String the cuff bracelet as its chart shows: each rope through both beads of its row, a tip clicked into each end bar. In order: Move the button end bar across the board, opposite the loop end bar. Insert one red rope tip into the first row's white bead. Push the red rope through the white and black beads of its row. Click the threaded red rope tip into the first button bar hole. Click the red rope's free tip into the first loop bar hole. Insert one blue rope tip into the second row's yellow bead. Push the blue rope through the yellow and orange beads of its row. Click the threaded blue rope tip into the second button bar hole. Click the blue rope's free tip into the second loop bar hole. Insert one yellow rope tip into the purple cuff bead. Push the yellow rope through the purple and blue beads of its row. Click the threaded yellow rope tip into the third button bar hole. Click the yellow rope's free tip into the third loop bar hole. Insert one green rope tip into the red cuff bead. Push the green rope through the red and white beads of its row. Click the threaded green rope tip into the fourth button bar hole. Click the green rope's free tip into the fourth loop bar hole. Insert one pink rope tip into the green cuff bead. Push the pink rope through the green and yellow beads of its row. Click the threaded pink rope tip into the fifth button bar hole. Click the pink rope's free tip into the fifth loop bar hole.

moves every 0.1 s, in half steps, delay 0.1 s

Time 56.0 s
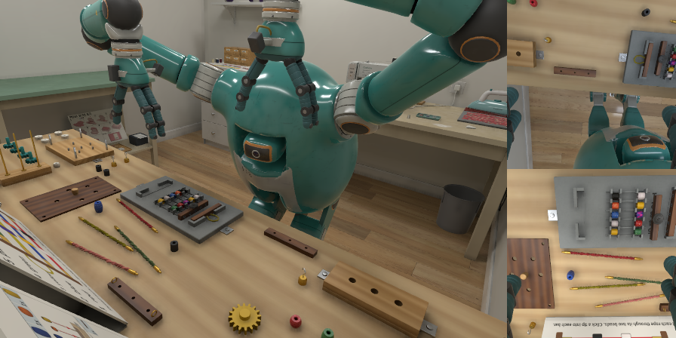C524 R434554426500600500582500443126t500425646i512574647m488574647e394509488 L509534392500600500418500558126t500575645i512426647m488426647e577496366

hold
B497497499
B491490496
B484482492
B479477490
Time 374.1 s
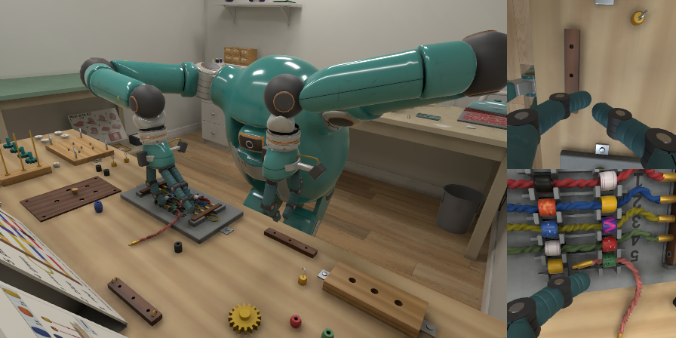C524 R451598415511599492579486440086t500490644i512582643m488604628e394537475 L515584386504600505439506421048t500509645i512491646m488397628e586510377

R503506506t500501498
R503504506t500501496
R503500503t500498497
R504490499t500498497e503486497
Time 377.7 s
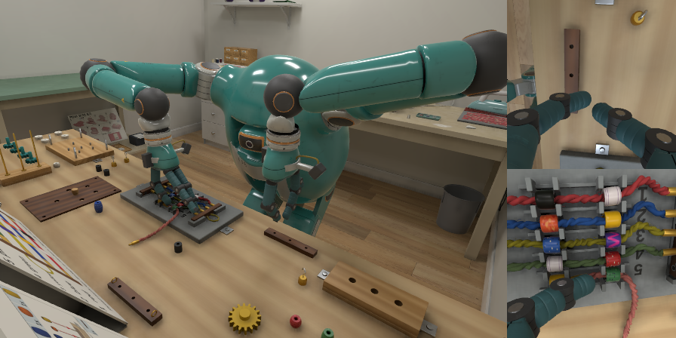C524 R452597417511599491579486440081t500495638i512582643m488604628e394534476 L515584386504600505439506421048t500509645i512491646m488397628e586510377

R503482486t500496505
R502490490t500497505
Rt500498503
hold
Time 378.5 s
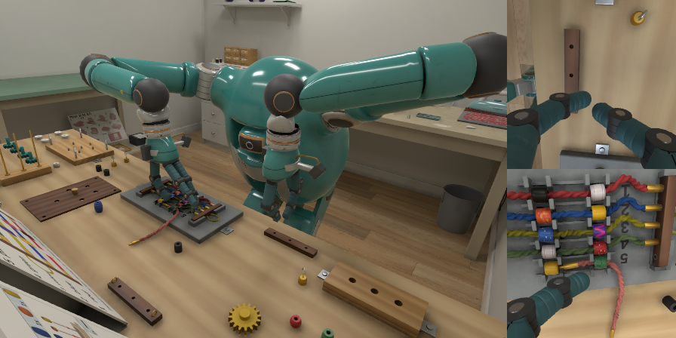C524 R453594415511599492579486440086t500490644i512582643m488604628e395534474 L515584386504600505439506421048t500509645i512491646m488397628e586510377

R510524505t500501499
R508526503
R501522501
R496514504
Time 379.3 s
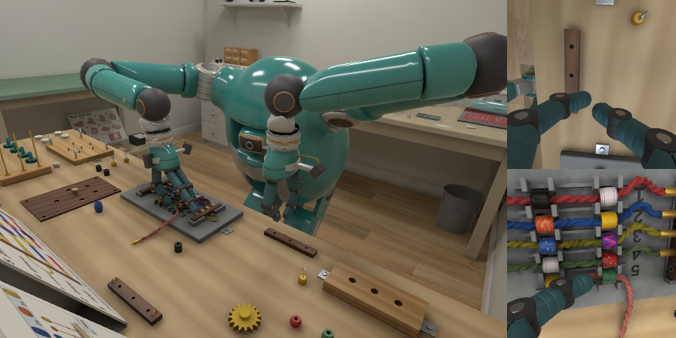C524 R453599417511599491579486440083t500493642i512582643m488604628e394537476 L515584386504600505439506421048t500509645i512491646m488397628e586510377

R500480500t500500497
R509486492t500499500
R514500489t500498502
R510512493t500498503
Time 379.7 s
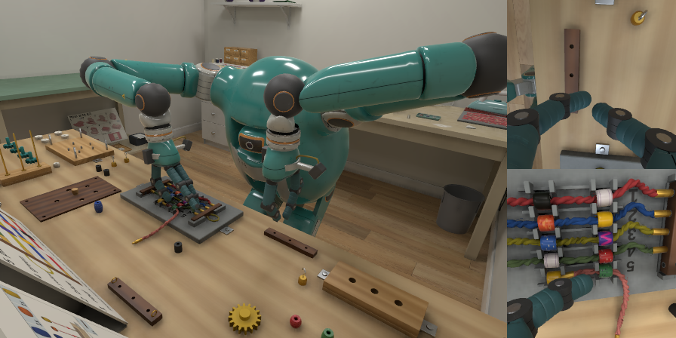C524 R454597416511599492579486440084t500492641i512582643m488604628e395536474 L515584386504600505439506421048t500509645i512491646m488397628e586510377

R503516497t500498503
R494512503
R490506507
R488504508t500499501
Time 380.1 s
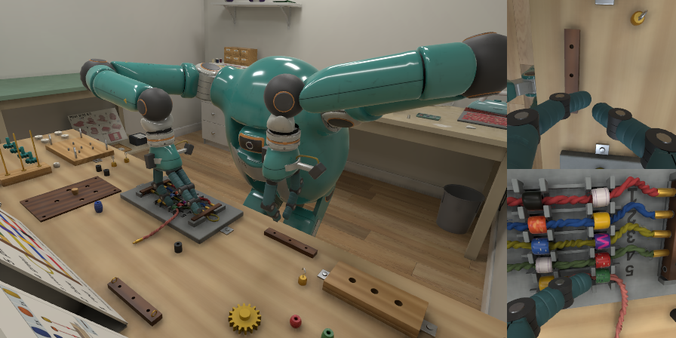C524 R454599416511599491579486440083t500492643i512582643m488604628e394537474 L515584386504600505439506421048t500509645i512491646m488397628e586510377

R490502507t500498501
R494488505e497486508
R500474500
R502472490
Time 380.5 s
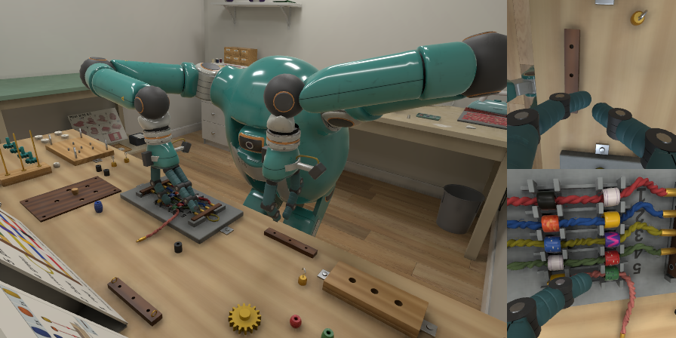C524 R452597417511599491579486440085t500491643i512582643m488604628e394535476 L515584386504600505439506421048t500509645i512491646m488397628e586510377

R503482486
R503490489
R502498496
hold
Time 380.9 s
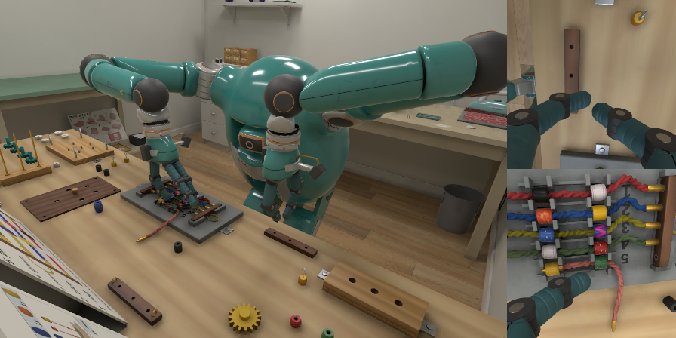C524 R453594415511599492579486440085t500490644i512582643m488604628e395534474 L515584386504600505439506421048t500509645i512491646m488397628e586510377

hold
R506512503
R511522506
R508524503
R501520501
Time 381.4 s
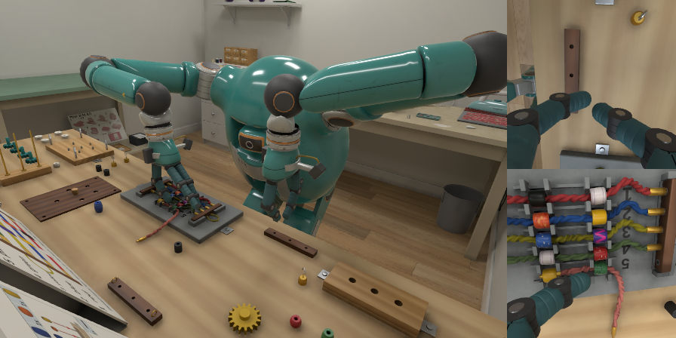C524 R454597416511599492579486440085t500490644i512582643m488604628e395536474 L515584386504600505439506421048t500509645i512491646m488397628e586510377

R496512504
R491504505
R488502508
R488500508
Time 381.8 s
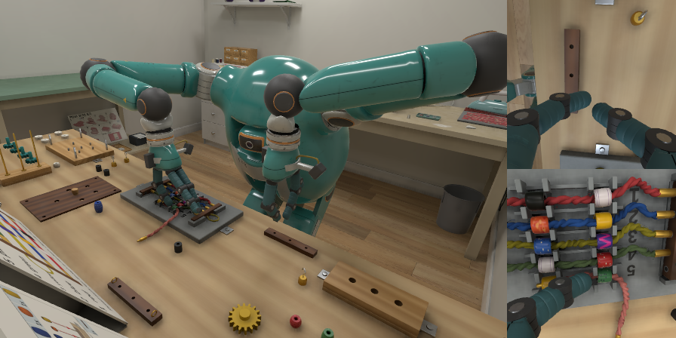C524 R453599417511599491579486440084t500492643i512582643m488604628e394536475 L515584386504600505439506421048t500509645i512491646m488397628e586510377

R496490504
R503482500t500500499
R510488493
R514500489t500499500
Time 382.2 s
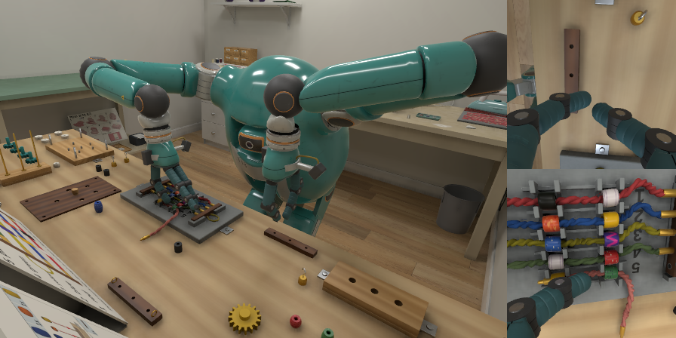C524 R453597417511599491579486440085t500491643i512582643m488604628e394535475 L515584386504600505439506421048t500509645i512491646m488397628e586510377

R510510490t500499501
R503514497
R494512503
R490506507
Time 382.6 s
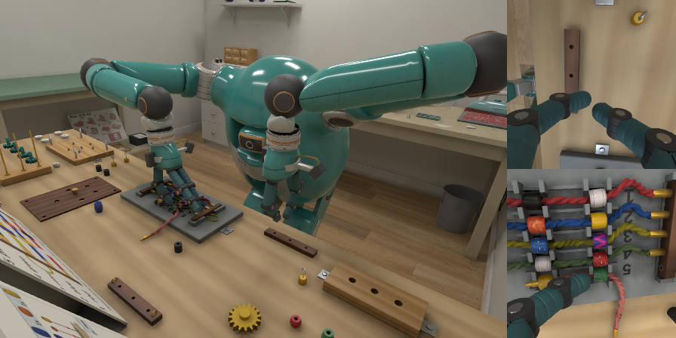C524 R454599416511599492579486440085t500491643i512582643m488604628e395537474 L515584386504600505439506421048t500509645i512491646m488397628e586510377

R488502508
R491500508
R496490504
R501482499t500499500e501486499
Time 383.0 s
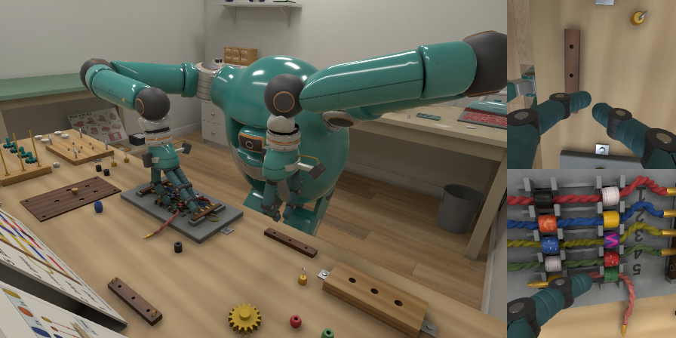C524 R452599418511599491579486440084t500492643i512582643m488604628e393537476 L515584386504600505439506421048t500509645i512491646m488397628e586510377

R509486492e507486490 Le500500500
R514500489
R512510492t500499501
R503518500501500499500
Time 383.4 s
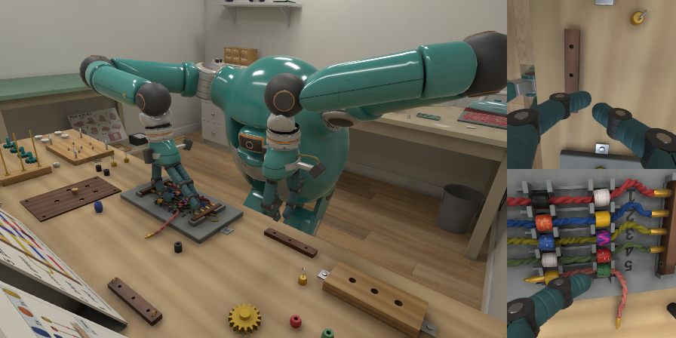C524 R454597416511599492579486440085t500491643i512582643m488604628e395536474 L515584386504600505439506421048t500509645i512491646m488397628e586510377

R494510503
R490506507
R488504508
R490500507
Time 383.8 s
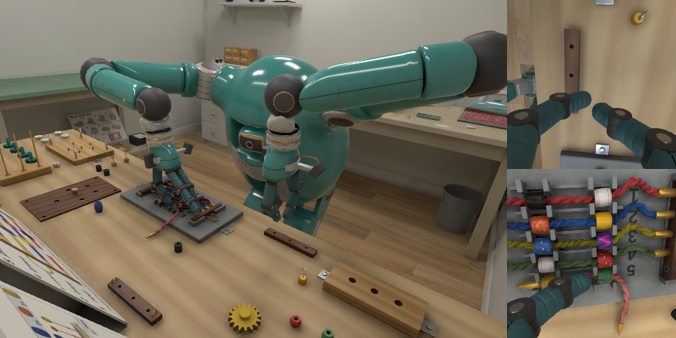C524 R453599417512599492579486440084t500492643i512582643m488604628e394536475 L515584386504600505439506421048t500509645i512491646m488397628e586510377

R496490504t500499501
R503482500t500499500
R510486493t500500499
R514500489t500499500
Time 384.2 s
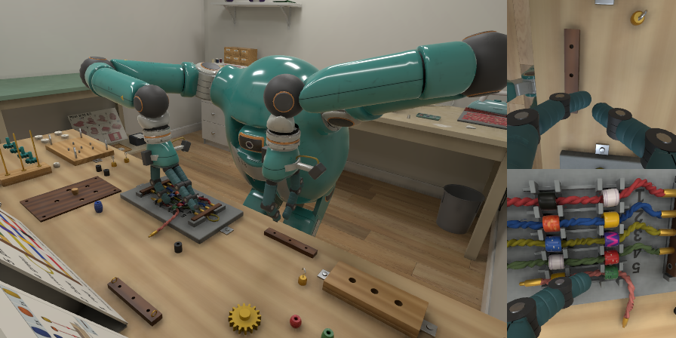C524 R453597417512599492579486440085t500491643i512582643m488604628e394535475 L515584386504600505439506421048t500509645i512491646m488397628e586510377

R509510492
R503516497
R496512504
R491506505
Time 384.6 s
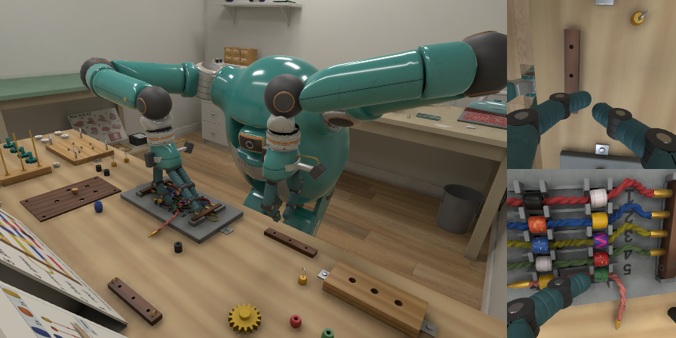C524 R454599416512599492579486440085t500491643i512582643m488604628e395537474 L515584386504600505439506421048t500509645i512491646m488397628e586510377

R488502508
R490500507t500499501
R496486504
R499474501t500500499
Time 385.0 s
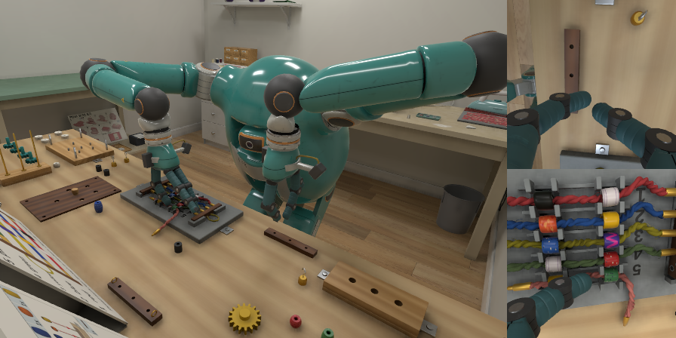C524 R452599417512599492579486440084t500492643i512582643m488604628e393536476 L515584386504600505439506421048t500509645i512491646m488397628e586510377

R483468505t500500499
R469472510t500499500
R477484508t500499501
R491494503
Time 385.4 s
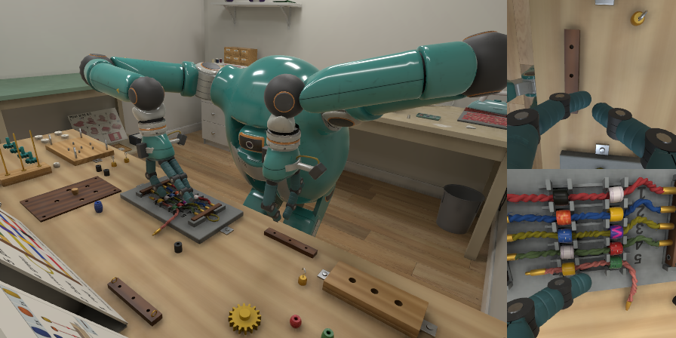C524 R448593419512599492579486440085t500491643i512582643m488604628e392534480 L515584386504600505439506421048t500509645i512491646m488397628e586510377

Re500490503
R500500500
hold
hold
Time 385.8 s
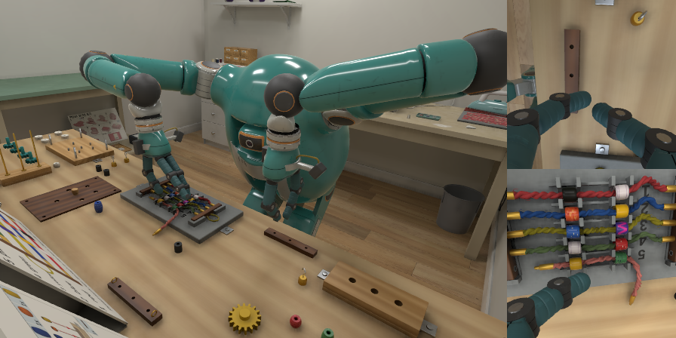C524 R448593419512599492579486440085t500490643i512582643m488604628e392532480 L515584386504600505439507421048t500509645i512491646m488397628e586509377

hold
hold
hold
hold
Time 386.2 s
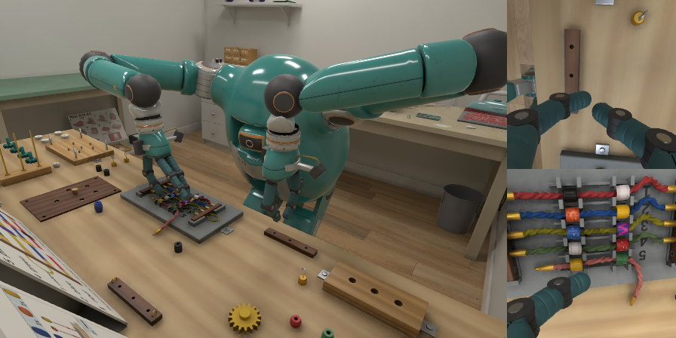C524 R448593419512599492579486440085t500490643i512582643m488604628e392532480 L515584386504600505439506421048t500509645i512491646m488397628e586509377

hold
hold
hold
hold
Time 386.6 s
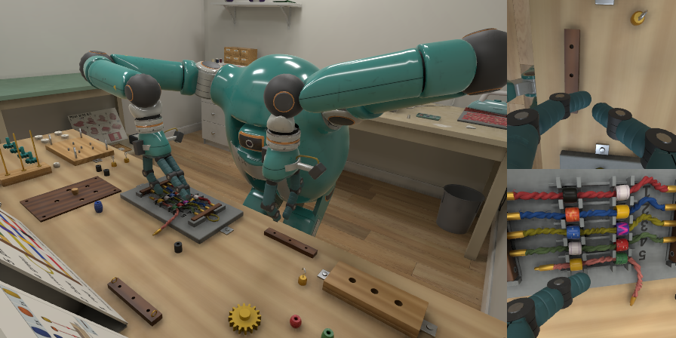C524 R448593419512599492579486440085t500490643i512582643m488604628e392532480 L515584386504600505439506421048t500509645i512491646m488397628e586509377

hold
hold
hold
hold
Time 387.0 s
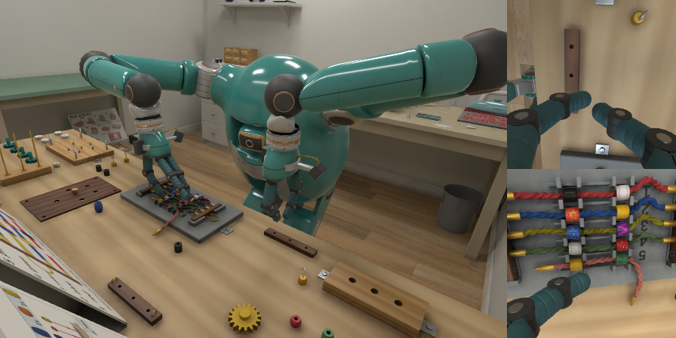C524 R448593419512599492579486440085t500490643i512582643m488604628e392532480 L515584386504600505439506421048t500509645i512491646m488397628e586509377

hold
hold
R526510487
R546520476
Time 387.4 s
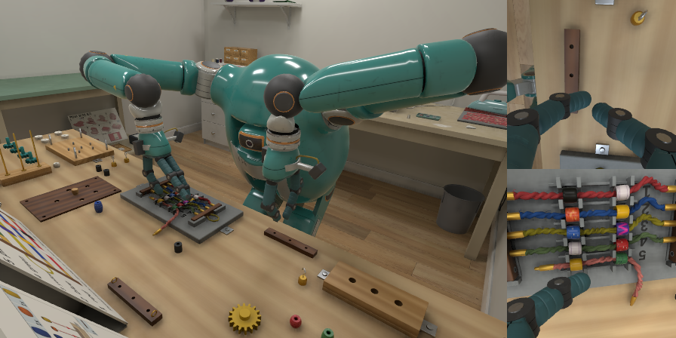C524 R448593419512599492579486440085t500490643i512582643m488604628e393533478 L515584386504600505439506421048t500509645i512491646m488397628e586509377

R536522483499500501500
R511518495
R501518501
R499518501
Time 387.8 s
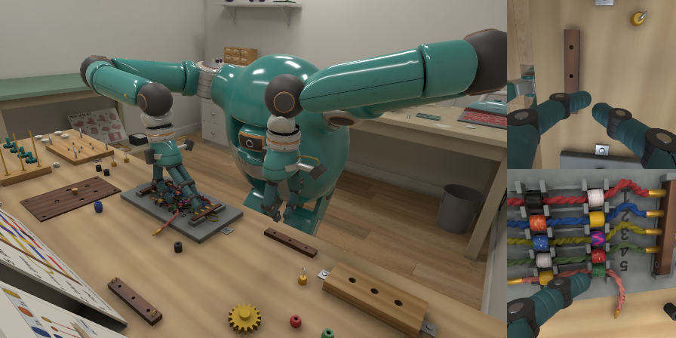C524 R455597416511599491579486440085t500490643i512582643m488604628e395536474 L515584386504600505439506421048t500509645i512491646m488397628e586509377

R497512503
R493504507
R488502508
R488500508
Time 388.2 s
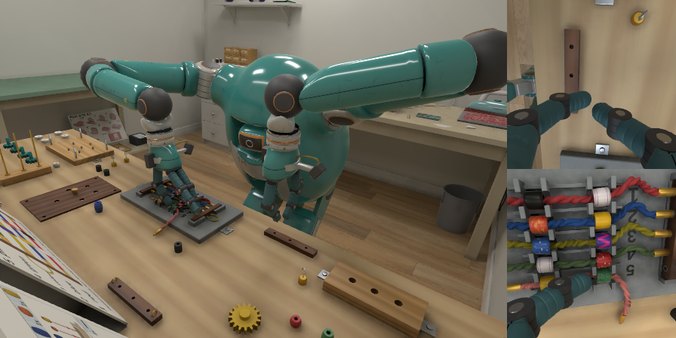C524 R453599417511599491579486440084t500491643i512582643m488604628e394536475 L515584386504600505439506421048t500509645i512491646m488397628e586509377

R496486504
R499474501
R484468504
R469472510
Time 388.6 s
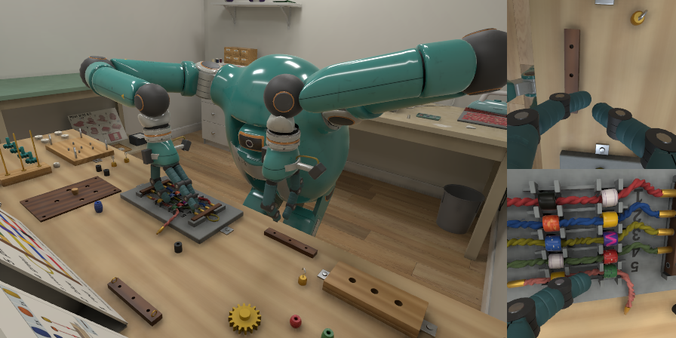C524 R452596418511599491579486440085t500491643i512582643m488604628e393534477 L515584386504600505439506421048t500509645i512491646m488397628e586509377

R476484509
hold
R500500500
hold
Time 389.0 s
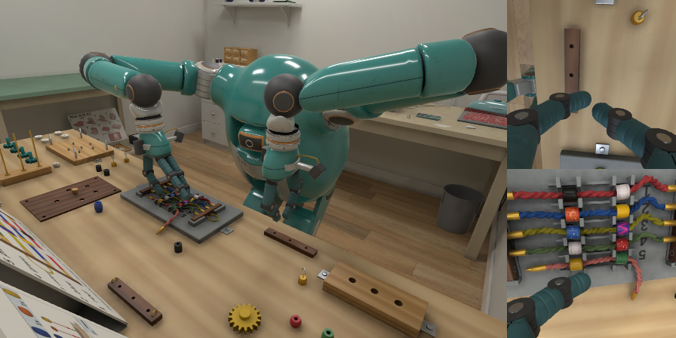C524 R448593419511599491579486440085t500491643i512582643m488604628e392533480 L515584386504600505439506421048t500509645i512491646m488397628e586509377

hold
Rt500503500i500494503
Ri500491503
Ri500480507
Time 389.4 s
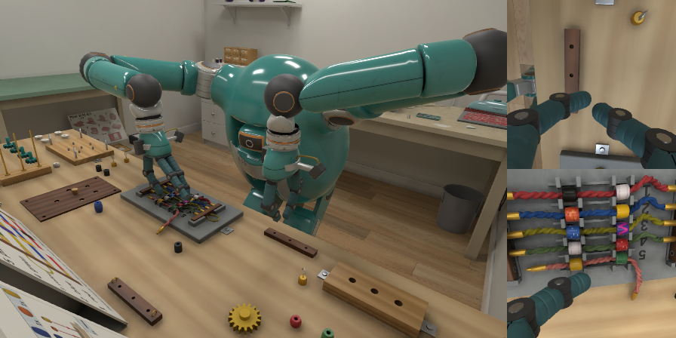C524 R448593419511599491579486440083t500492643i512580644m488604628e392533480 L515584386504600505439506421048t500509645i512491646m488397628e586509377

Ri500476507
Ri500476506
Ri500476503
Rt500500501i500476502
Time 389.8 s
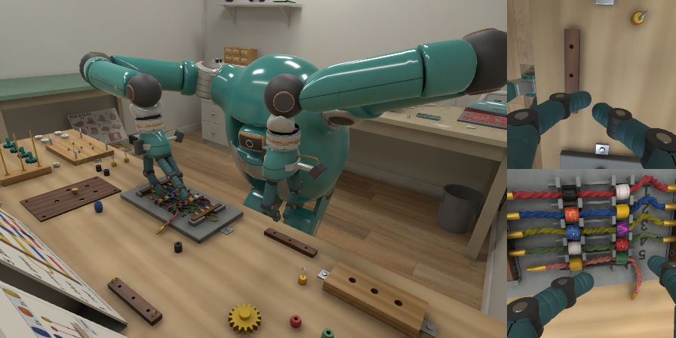C524 R448593419511599491579486440068t500493643i512553652m488604628e392533480 L515584386504600505439506421048t500509645i512491646m488397628e586509377

Rt500499501i500476499
Rt500498502i500476498
Rt500498501i500476496
Ri500480495
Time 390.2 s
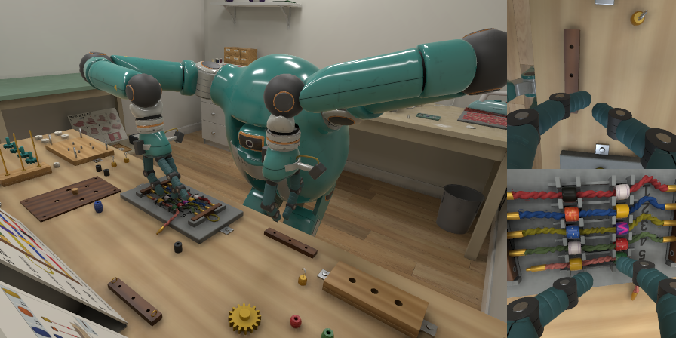C524 R448593419511599491579486440055t500492645i512524651m488604628e392533480 L515584386504600505439506421048t500509645i512491646m488397628e586509377

hold
R499500501500506500500
R496500507503538500500e497486508
R490500515503570500500
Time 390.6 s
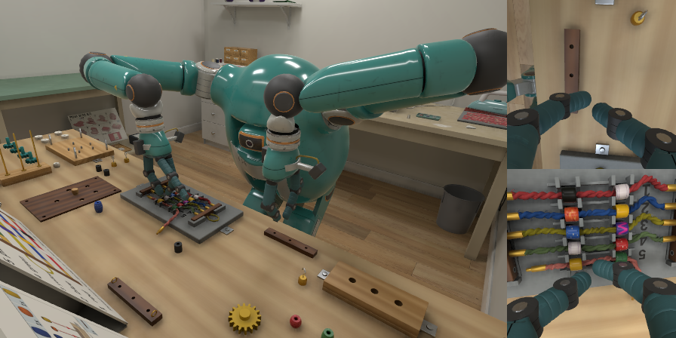C524 R448593419511599491576486436048t500491645i512508647m488604628e392532481 L515584386504600505439506421048t500509645i512491646m488397628e586509377

R488498519503586500500
R488500519503590500500
R488500517503590500500
R488500517503588503500e501484504 Le501500501
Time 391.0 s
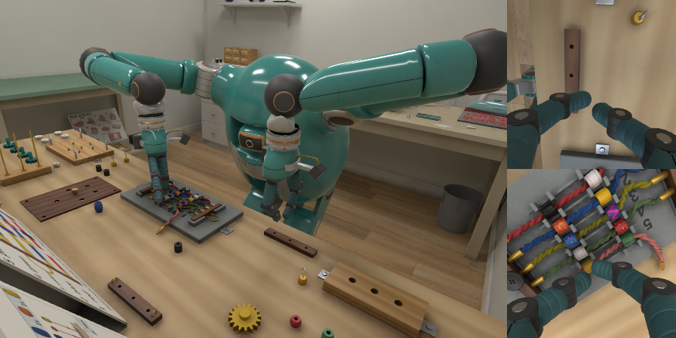C524 R445593423504599489522488403048t500491645i512508647m488604628e391530484 L515584386504600505439506421048t500509645i512491646m488397628e586509377

R488500519503590503500e501480504
R488500519503588500500
R488498517501590499500
R488498517500588500500
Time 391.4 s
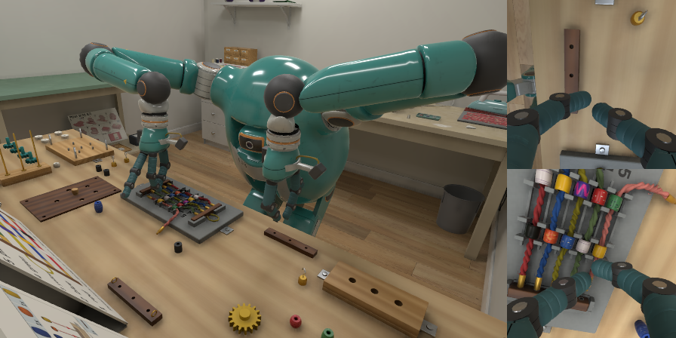C524 R442593427496600491457490410048t500491645i512508647m488604628e391527484 L515584386504600505439506421048t500509645i512491646m488397628e586510377

R488500519500588500500
R487500518500590500500e503488503
R488500517500590500500e501486504
R490500515500584500500e503488503
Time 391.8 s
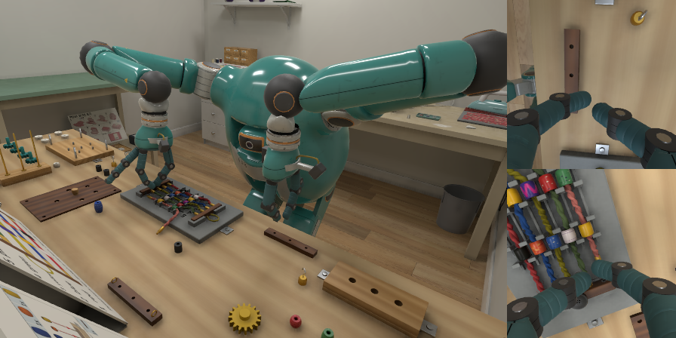C524 R439592431491600496411490456048t500491645i512508647m488604628e391525486 L515584386504600505439506421048t500509645i512491646m488397628e586509377

R493500510501552501500e500498500
hold
R500500500500502500500
hold
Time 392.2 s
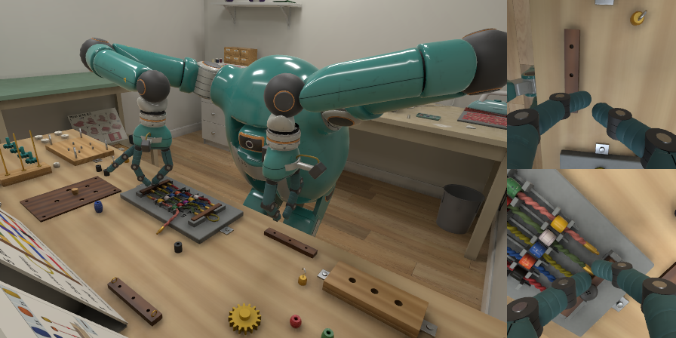C524 R438592433490599499401490486048t500491645i512508647m488604628e391525486 L515584386504600505439506421048t500509645i512491646m488397628e586509377

R500504497
R503522483499496501500
R505540470499492501500
R504536477
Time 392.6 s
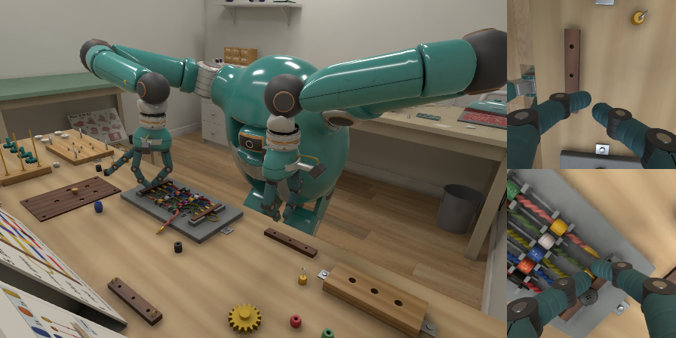C524 R439596431489599498402489484048t500491645i512508647m488604628e392528482 L515584386504600505439506421048t500509645i512491646m488397628e586509377

R502522490
R500512500
R500506500
R500506500t500501500
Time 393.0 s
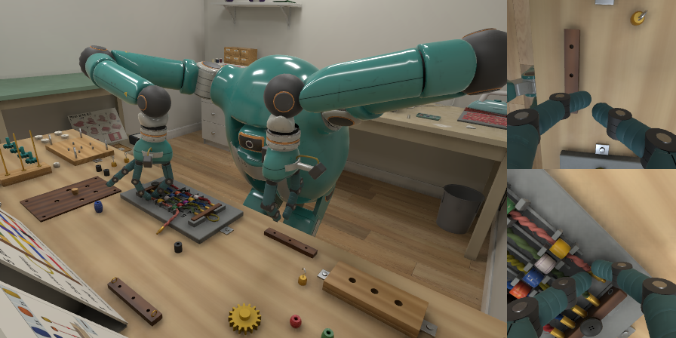C524 R439600428490599498402489483047t500492645i512508647m488604628e392529481 L515584386504600505439506421048t500509645i512491646m488397628e586509377

R497508500t500502499
R497508500t500503498
Rt500503498
Rt500502498
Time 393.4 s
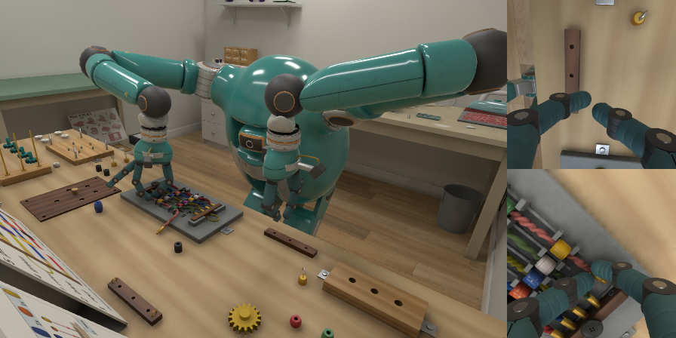C524 R439600428490599498402489483044t500494643i512507646m488604628e392530481 L515584386504600505439506421048t500509645i512491646m488397628e586509377

Ri500501501
Ri500502501
Ri500503502
Ri500504502
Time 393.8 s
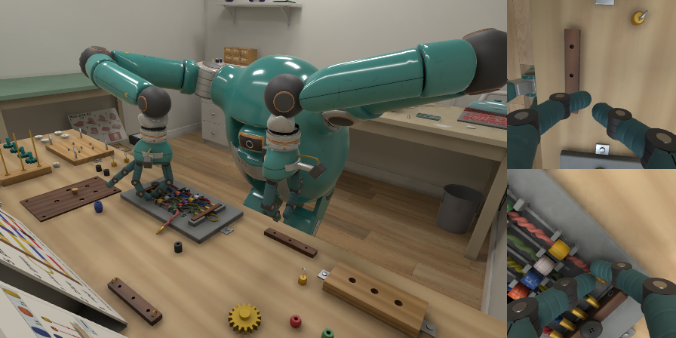C524 R439600428489599498402489483043t500495642i512507646m488604628e392530481 L515584386504600505439506421048t500509645i512491646m488397628e586509377

Rt500507497i500497498
Rt500511495i500492495
Rt500514492i500490494
Rt500515490i500487492
